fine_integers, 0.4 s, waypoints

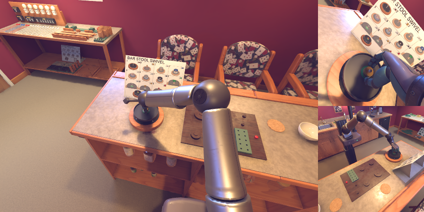R 606 388 87, 4 1 -100, 96 27 4, 41, tips 15 19 124, 24 75 126, 6 75 125, -10 40 66, -21 39 59. Base. Camera 21 173 773, 67 15 -73, 22 -98 0
60640,38777,8718,18857,24784,456,4072,1497,1890,12421,2370,7467,12555,612,7456,12541,-980,4022,6603,-2146,3897,5947,0,0,0

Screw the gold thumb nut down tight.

60675,38738,8718,18893,24770,465,2959,1497,2390,12421,2370,6746,12558,611,6860,12545,-990,4117,6538,-2083,3883,5909,-12,-5,4
